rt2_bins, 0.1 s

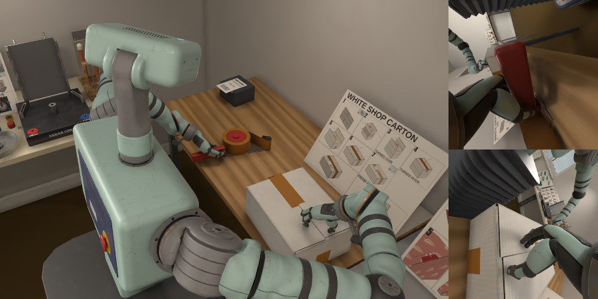R 458 -105 127, 20 17 -97, -59 80 2, 50, tips 12 9 104, 18 71 105, 3 72 105. L 436 413 30, 84 -10 -54, 12 99 0, 15, tips 14 -25 104, 19 -52 106, 4 -53 105. Base. Camera -122 -609 997, 38 67 -64, 87 -49 0

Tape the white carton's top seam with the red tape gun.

0 128 128 128 128 128 128 88 128 128 128 128 128 128 128 128 128 128 128 128 127 128 128 255 128 128 128 128 128 128 128 128 128 128 128 128
